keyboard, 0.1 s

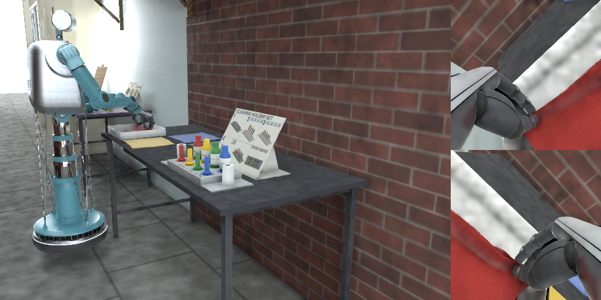R -526 476 2779, 8 100 4, 86 -9 50, 2, tips 17 40 123, 22 58 126, 4 57 125. L -625 476 2951, 8 100 4, -86 9 -50, 1, tips 16 -42 122, 20 -59 125, 4 -56 124. Base. Camera 532, 0 22 98, 100 0 0

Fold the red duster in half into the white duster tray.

R> d5 f3 w3 x2 L> d5 f3 w3 x1
